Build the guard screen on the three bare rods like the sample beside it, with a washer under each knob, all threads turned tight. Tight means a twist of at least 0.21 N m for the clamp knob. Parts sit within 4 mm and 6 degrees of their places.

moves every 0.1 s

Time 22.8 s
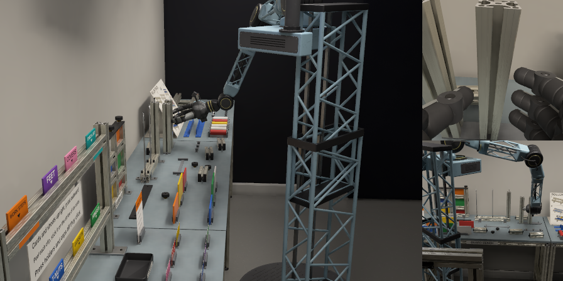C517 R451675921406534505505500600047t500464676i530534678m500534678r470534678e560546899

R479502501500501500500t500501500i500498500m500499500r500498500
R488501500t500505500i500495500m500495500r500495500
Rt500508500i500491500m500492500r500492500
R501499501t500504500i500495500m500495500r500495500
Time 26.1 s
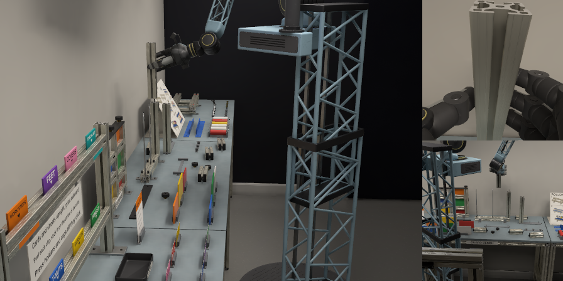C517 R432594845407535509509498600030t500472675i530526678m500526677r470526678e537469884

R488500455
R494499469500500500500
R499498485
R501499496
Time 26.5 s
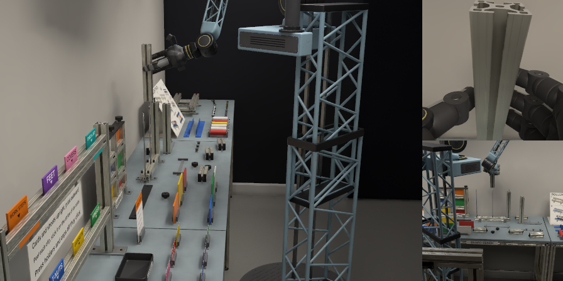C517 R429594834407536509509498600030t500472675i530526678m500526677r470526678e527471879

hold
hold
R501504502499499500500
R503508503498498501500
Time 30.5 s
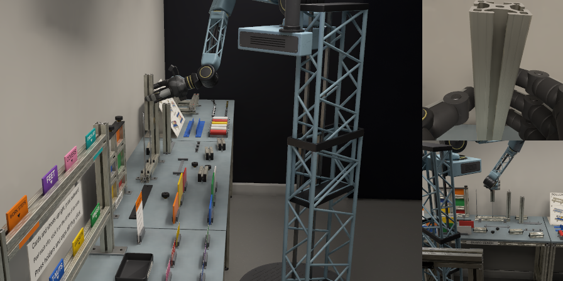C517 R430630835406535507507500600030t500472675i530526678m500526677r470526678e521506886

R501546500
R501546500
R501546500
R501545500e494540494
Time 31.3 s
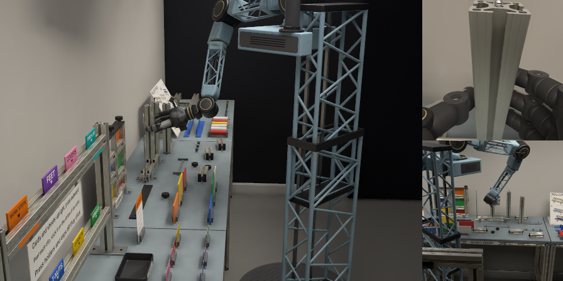C517 R430663835406535507507500600030t500472675i530526678m500525677r470526678e518539883

R501512500
R501510500
R502505500
hold
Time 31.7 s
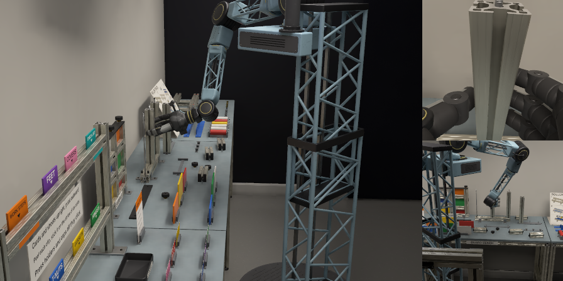C517 R430667835406535507507500600030t500472675i530526678m500525677r470526678e517543882

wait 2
R501499500t500515495i500491497m500493498r500491497
Rt500501500i500499500m500499500r500499500
Rt500499500i500501500m500501500r500501500
hold
Rt500500499i500501500m500501500r500501500
Ri500501500m500501500r500501500
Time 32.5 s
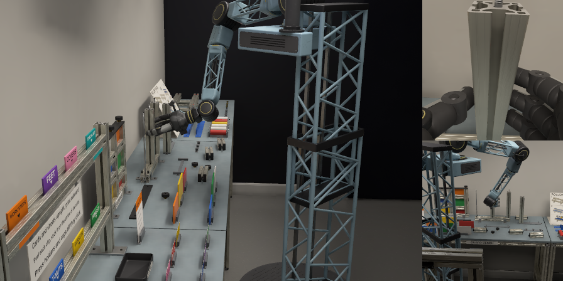C517 R430667835407535507507500600035t500469675i530528678m500527677r470528678e518542882

Rt500496500i500505500m500505500r500505500
Rt500492500i500507500m500507500r500507500
Rt500492501m500507501
Rt500496501i500504500
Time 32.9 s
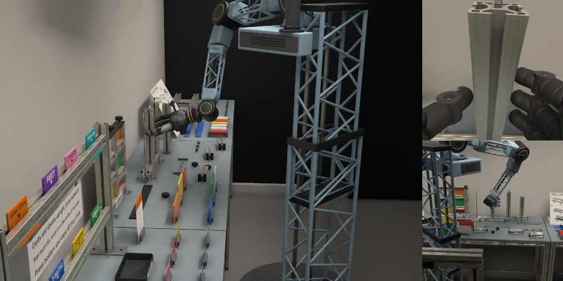C517 R430667835406535507507500600048t500462675i530534678m500534678r470534678e518542882

hold
Rm500501500
R505499500
R513498499
R526498501
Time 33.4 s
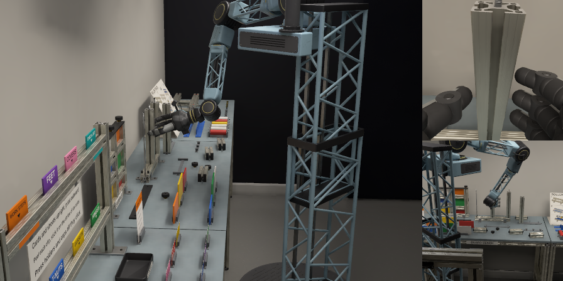C517 R434667834407535507507500600050t500462676i530535678m500535678r470535678e519542883

R540497505
R542499518t500502500i500499500m500499500r500499500
R533502538t500505499i500497499m500497499r500497499e523491514
R523505552t500502500i500499500m500499500r500499500
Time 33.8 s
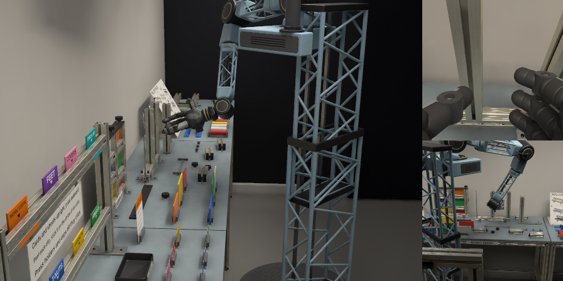C517 R450667846406535507507500600046t500464676i530534678m500534678r470534678e528540889

R518506556
R517507557t500499500
R516506558
R513506558
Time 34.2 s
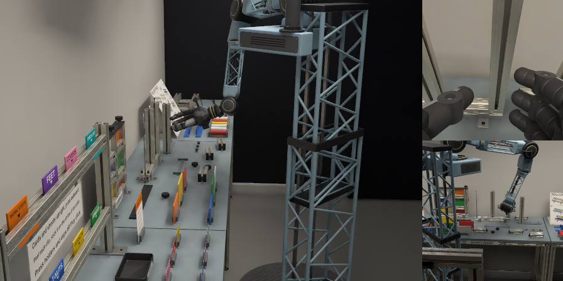C517 R456669870406534506507500600047t500464676i530534678m500534678r470534678e538536894

R511507558500499500500
R509507557
R507506555
R504504545
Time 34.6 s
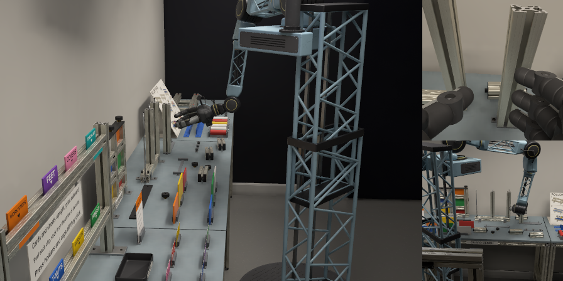C517 R459672894406534505505501600047t500464676i530534678m500534678r470534678e544535897

R502503532
R501502518
R500501508
hold
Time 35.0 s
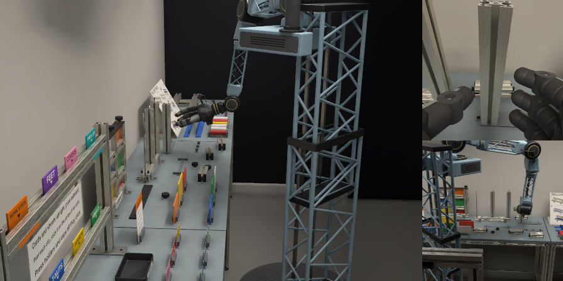C517 R460673901406534505506501600047t500464676i530534678m500534678r470534678e546536897

hold
hold
hold
R492501500
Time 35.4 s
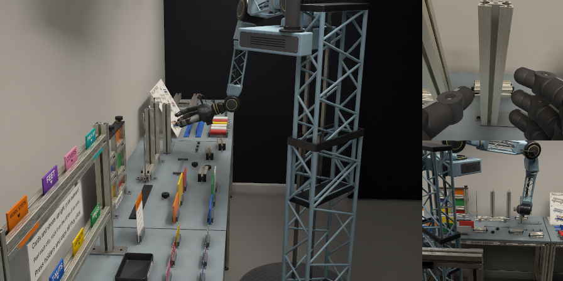C517 R459673901406534505506500600047t500464676i530534678m500534678r470534678e546536897

R482502500
R474503501
R471503502
R474502502
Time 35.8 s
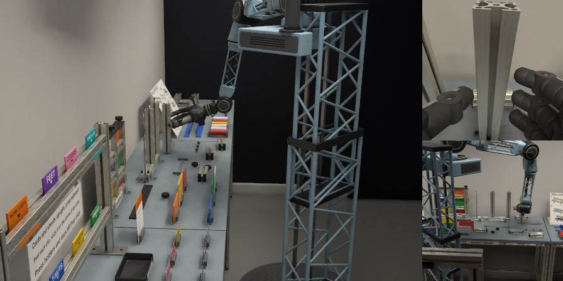C517 R448674901406534505506501600047t500464676i530534678m500534678r470534678e541538895

R479501501t500501500i500498500m500498500r500498500
R488501501t500505500i500494500m500495500r500494500
Rt500508500i500491500m500492500
Rt500505500i500495500m500495500r500495500
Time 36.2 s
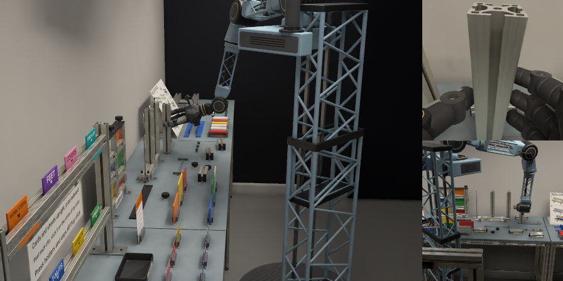C517 R444675901406534505506500600037t500469676i530528678m500529678r470529678e537539893

Rt500504500i500495500m500495500r500495500
Rt500505499i500497499m500498499r500497499
Rt500517494i500491497m500492497r500492497
Rt500527489i500486495m500487495r500487495
R500498500t500530487i500484494m500485495r500485495
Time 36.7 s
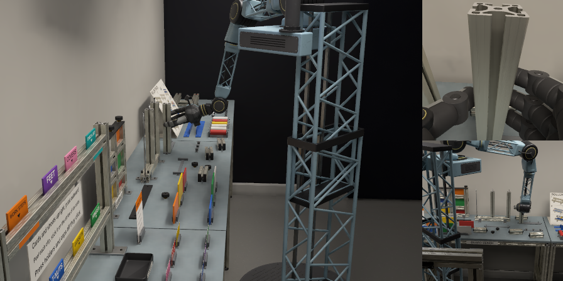C517 R444675901406534505506500600031t500471675i530526678m500526677r470526678e537539893

R500490500i500483495r500484495
R500479499m500485496
R501464493501500500500e499464504
R503452485500500499500e502452505
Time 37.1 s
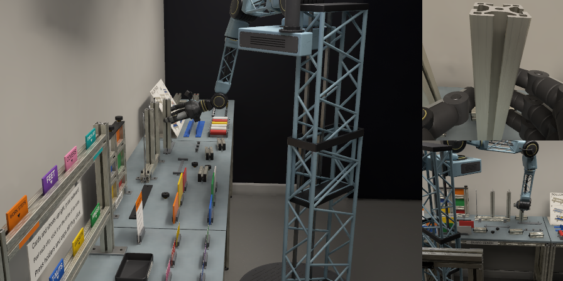C517 R444667900406534506506500600030t500472675i530526678m500525677r470526678e538531895

R503449474493500494500
R504451465487499488500e543442514
R504453461486499486500e559449516
R506450460486499486500e540444506
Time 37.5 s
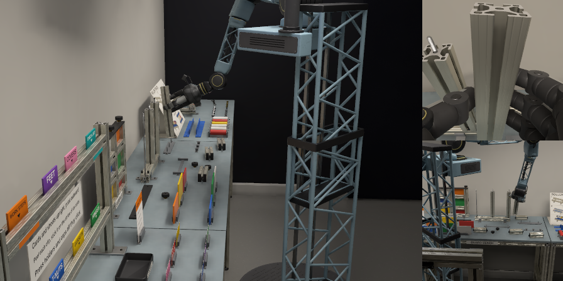C517 R446648887412548501508512599030t500472675i530526678m500525677r470526678e550508899

R505449459488499487500
R501455458491500487500e494437484
R501454458493502488500e501443484
R506452458495503489500e507449484
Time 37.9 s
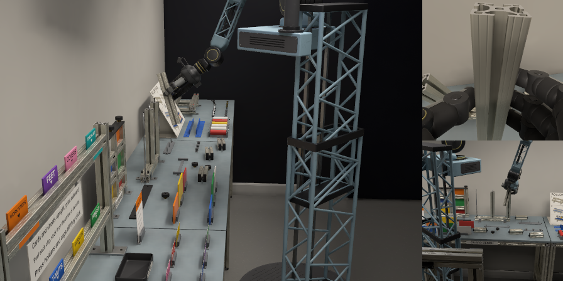C517 R447628870422563495513524596030t500472675i530526678m500525677r470526678e550481893

R507452458497503492500e505452482
R504454456499502494500e500454479
R501456455502502496500e489453472
R502457454504502498500e477449462
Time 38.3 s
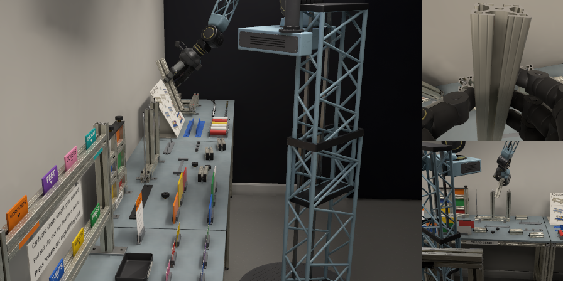C517 R450609852429570498520523595030t500472675i530526678m500525677r470526678e549460884

R500459452506502500500e470453457
R494463449507501503500e467463458
R488471447508500506500e461479463
R482478446508498509500e456496469
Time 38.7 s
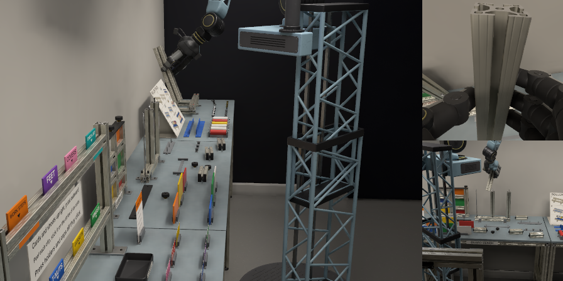C517 R449594831426567507521513597030t500472674i530526678m500525677r470526678e535444866

R476487445508497512500
R471495446508496514500
R468503450508496515500
R467509455509495516500
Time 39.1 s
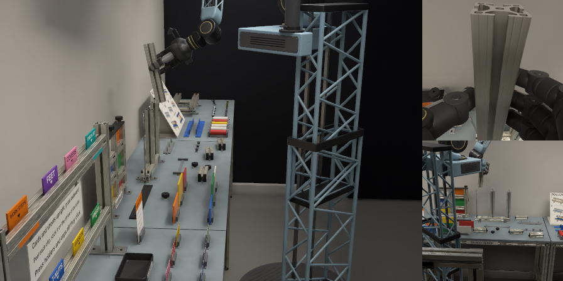C517 R437590809415551510515505599030t500472674i530526678m500525677r470526678e512456859

R472511463508495514500
R479509474505497511500
R489504486502498507500
R497501495
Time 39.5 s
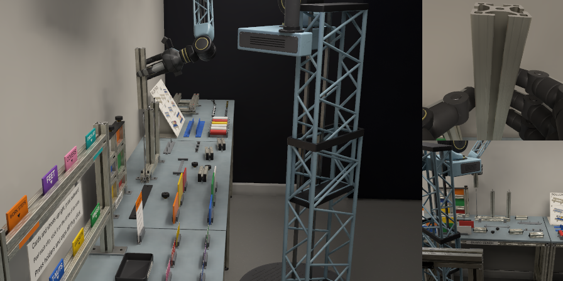C517 R427594797407536509509498600030t500472674i530526678m500525677r470526678e497473855

hold
R501499500500500500500
hold
R501501501
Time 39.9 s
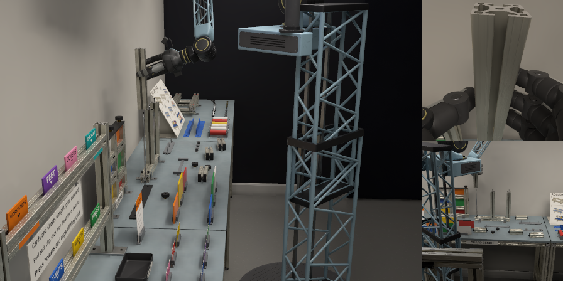C517 R427594796407536509509498600030t500472674i530526678m500525677r470526678e496473855

R502504502
R502506502500500501500
R502506501t500528489i500482494
R502504500499500501500
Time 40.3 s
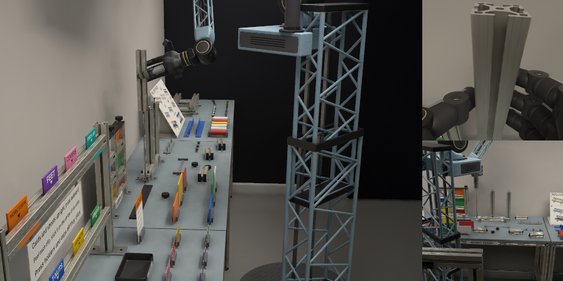C517 R428596797407535509509498600030t500472675i530526678m500525677r470526678e496476856

R501502500
hold
hold
hold
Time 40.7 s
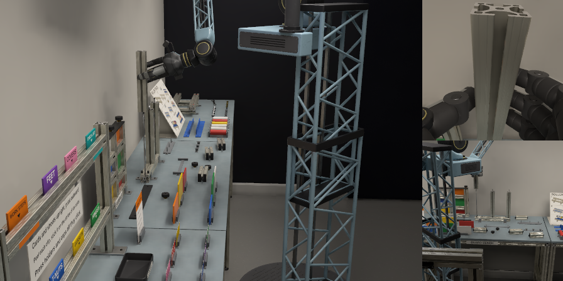C517 R428597797407534509509499600030t500472675i530526678m500525677r470526678e495477856

R501502499
R502504499
R502506500
R501506500
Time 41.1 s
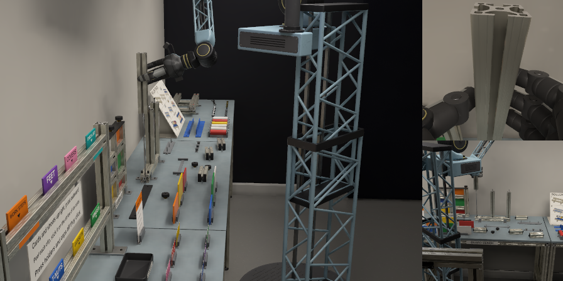C517 R428599797407534509509499600030t500472675i530526678m500525677r470526678e495479856

R501504500
hold
hold
hold
R500508500
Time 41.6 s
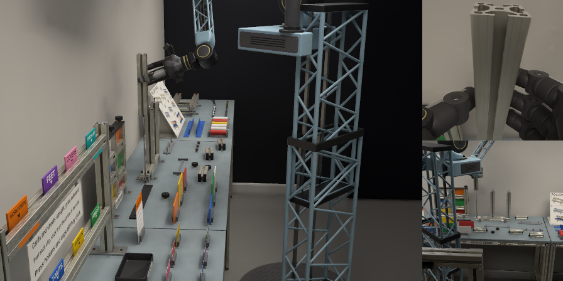C517 R429600797406534509509499600030t500472675i530526678m500525677r470526678e494481857

R500519500e491519498
R500532500
R501541500
R502546500
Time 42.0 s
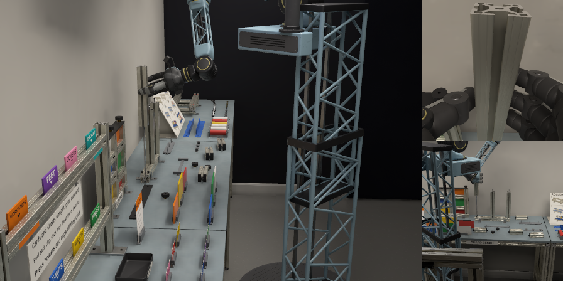C517 R428615797406534509509499600030t500472675i530526678m500525677r470526678e490493857

R501546500
R501546500
R501546500e492544495
R501546500e492542493
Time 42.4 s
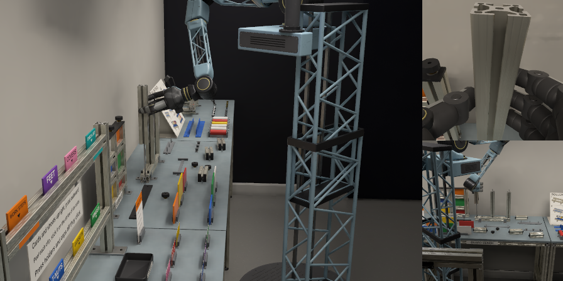C517 R428635797406534509509499600030t500472675i530526678m500525677r470526678e486514856

R502546500
R501546500
R502546501
R502540500
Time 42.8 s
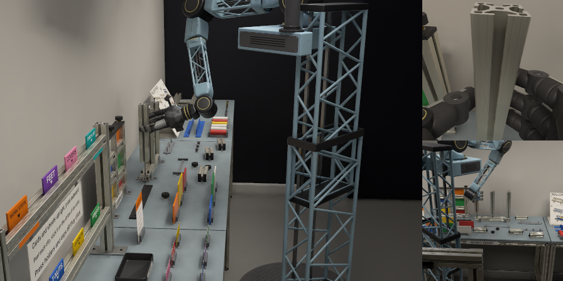C517 R428655797406534509509499600030t500472675i530526678m500525677r470526678e485532853

R502534500
R502524500
R502516500
R502511500e498508495
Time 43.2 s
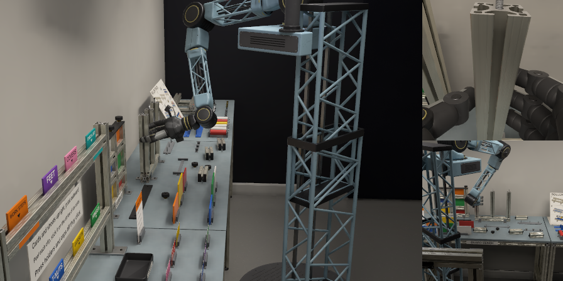C517 R428665797406534509509499600030t500472675i530526678m500525677r470526678e485542851

R502510500
R502506500
hold
hold
R500499500500500500500
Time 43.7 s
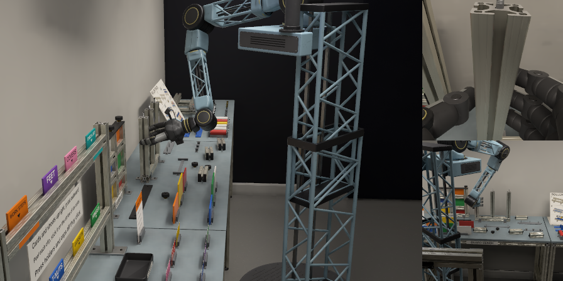C517 R428667797406534509509499600030t500472675i530526678m500525677r470526678e485544850

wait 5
Rt500527490i500481493
hold
Rt500526490i500482493m500486496
R500500500t500513496i500491497m500493498r500492498
Rt500500499i500500501m500500501r500500501
Rt500499500i500501500m500501500r500501500
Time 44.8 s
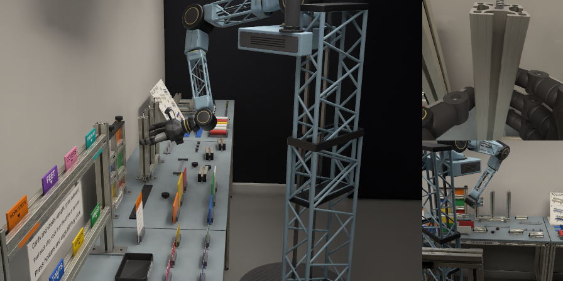C517 R428667797406534509509499600031t500471675i530527678m500526678r470527678e485544850

hold
Rt500500499i500501499m500501499r500501499
Rt500499500i500501500m500501500r500501500
Rt500495500i500506500m500506500r500506500
Rt500492501i500508500m500510500r500507500
Ri500506500m500507500
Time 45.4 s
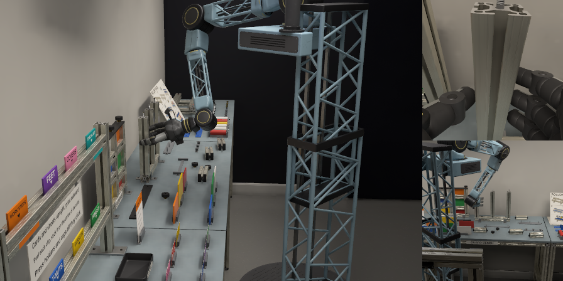C517 R428667797406534509509499600043t500466675i530533678m500532678r470533678e485544850

Rt500496501
hold
hold
R507499500
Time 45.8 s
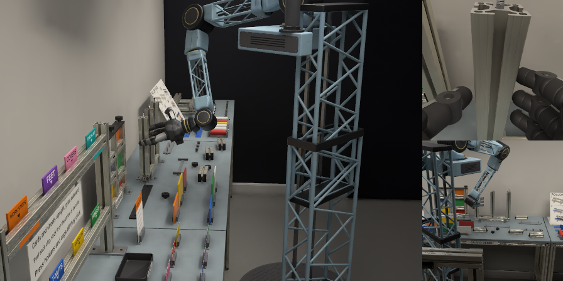C517 R428667797406534509509499600050t500462676i530535678m500535678r470536678e485544850

R518499499
R532499497503499497500
R544499494507497495500i500499500
R541502490513494490500t500504500i500496500m500497501r500496500
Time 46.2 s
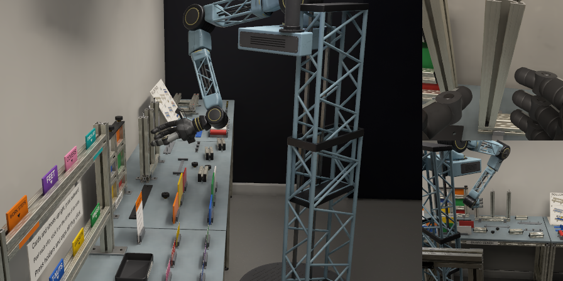C517 R443667795408539508506492600050t500462676i530535678m500535678r470536678e485544851

R529507487518490485500t500507500i500492500m500494501r500493500e479480475
R518510486521487482500t500510500i500490500m500490500r500490500e472472464
R515511486522486481500t500512500i500489500m500489500r500489500
R516511485522484481500t500511500i500494500m500494500r500490500
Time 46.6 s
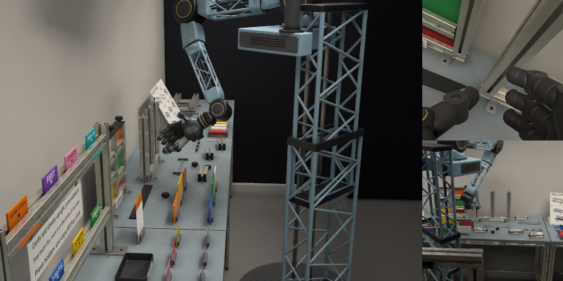C517 R452671790419558507482464591029t500473676i530524678m500525678r470525678e475535838

R517510485521483481500t500505500i500494500m500495500r500495500
R516511486519482481500t500501500i500499500m500499500r500499500
R515511485518480481500t500507498i500495499m500495499r500497499
R516511486517479481500t500502500i500499500m500498500r500498500
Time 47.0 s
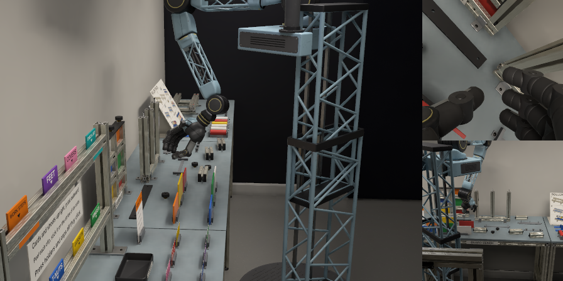C517 R459677784435576505447450569019t500479675i530520678m500521678r470520678e466523818

R516510485516478481500t500503499i500498499m500498499
R516511485515477481500t500508498i500495499m500496499r500496499
R515511485513476481500t500499500i500501500m500499500r500500501
R515511486511476481500r500501500
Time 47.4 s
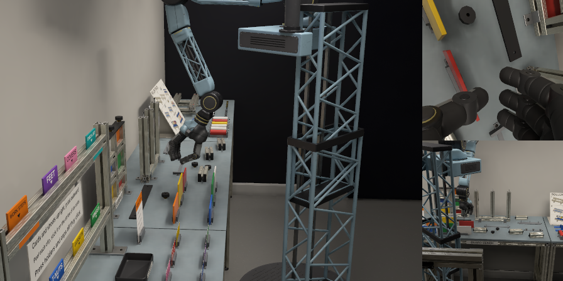C517 R467682778455589503417457535014t500482675i530518677m500519677r470518678e461513796

R514510487510476482500i500503501
R512508488507479485500t500497501r500501500
R509506491505484489500
R505504495503491494500
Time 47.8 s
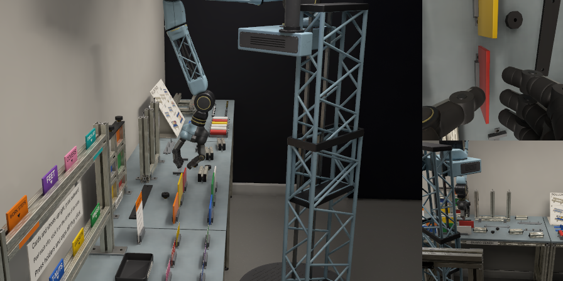C517 R472685773471596502404471507017t500478675i530520678m500519678r470520678e460508778

hold
R500500500500499499500
hold
hold
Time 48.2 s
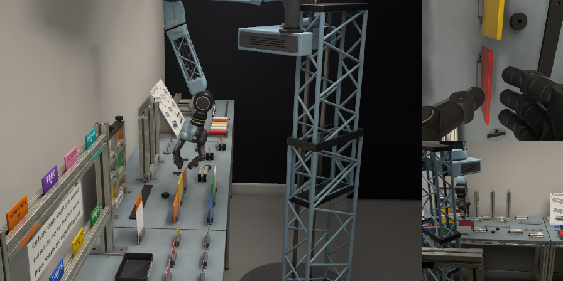C517 R472686773473596502404473505017t500478676i530520678m500519678r470520678e460508776

R500504502
R498511507
R497518510
R497522509
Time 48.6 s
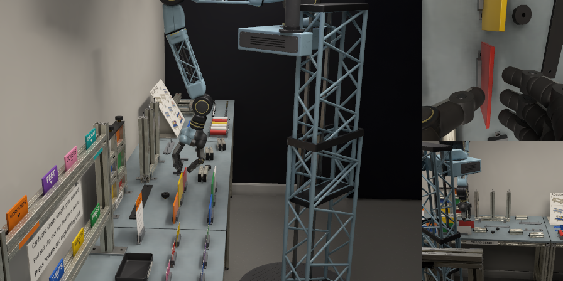C517 R471691776473596502404473505017t500478676i530520678m500519678r470520678e460512779

R499522505
R500520502i500499500e499520498
R500514500t500503500i500496500m500497500r500496500
Rt500504500i500495500m500496500r500495500
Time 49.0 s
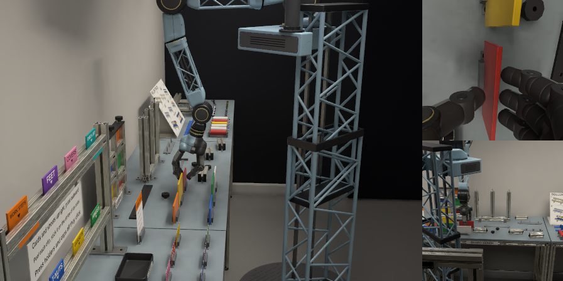C517 R471699777473596502404473505015t500479676i530518678m500518678r470518678e460520779

Rt500504500i500495500m500496500r500495500
Rt500504500i500494500m500496500r500495500
Rt500504500i500494500m500496500r500495500
Rt500504500i500494500m500496500r500495500
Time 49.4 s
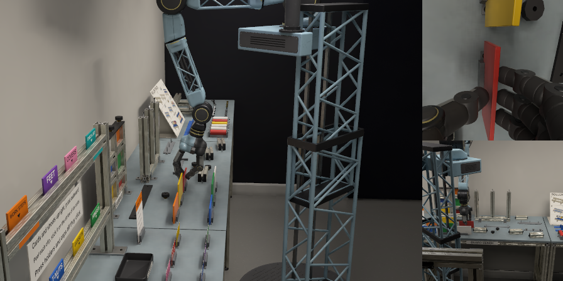C517 R471698777473596502404473505006t500484676i530511679m500513678r470512678e460520779

Rt500504500i500494500m500496500r500495500
Rt500499500i500499499m500496500r500498500
Rm500495500r500500499
Rt500504499i500496499m500499500r500498499
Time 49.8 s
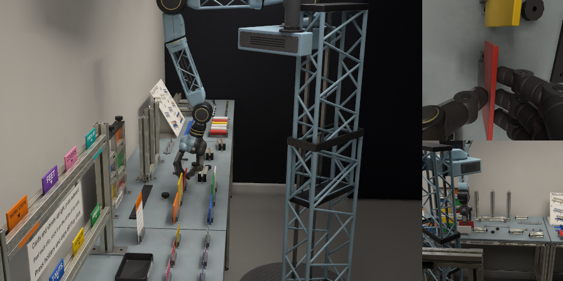C517 R471698777473596502404473505004t500483676i530510678m500510678r470510678e460520779

Rt500509497i500494499m500499499r500495499
Rt500513495i500492498m500497498r500493498
R500494500t500513495i500492497m500495497
R500485501
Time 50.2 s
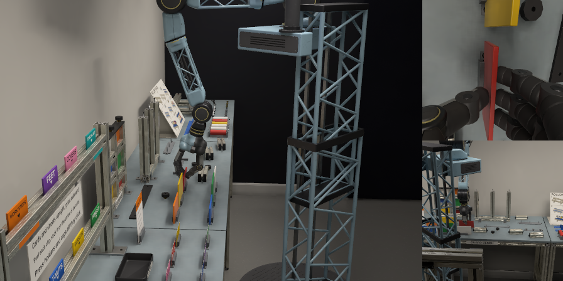C517 R471697777473596502404473505002t500485676i530509679m500510678r470509678e460520779

R498472504
R495459510r500493497
R491453521500500499500
R486455533500500498500
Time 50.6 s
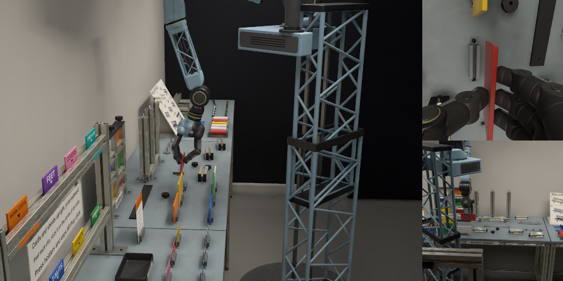C517 R468680783473596502404473505002t500485676i530509679m500510677r470509678e461503783

R483459541
R482460543500500498500
R482459542
R482459542500500498500
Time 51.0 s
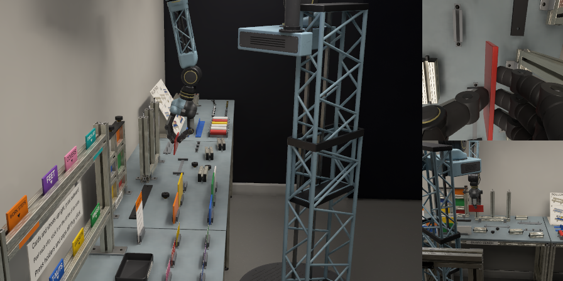C517 R460662801475597502403475505002t500485676i530509679m500510677r470509678e467483799

R483460542
R482460542500500498500
R482460542
R482459541499501499500
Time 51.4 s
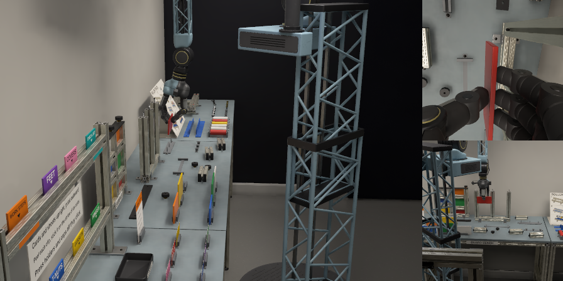C517 R452645818478597502403478505002t500485676i530509679m500510677r470509678e478465813

R482459541499501499500
R482459542500500498500
R482461541
R483462539500500498500
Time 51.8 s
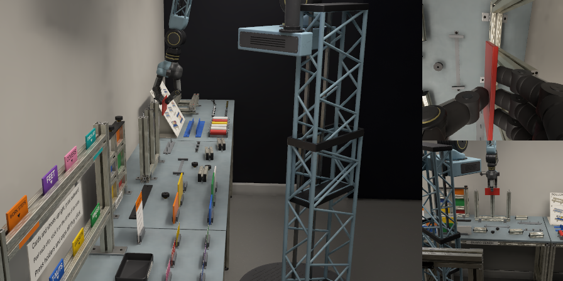C517 R445628836480598502402480506002t500485676i530509679m500510677r470509678e491451827

R486469532
R490478523
R495488512
R498495504
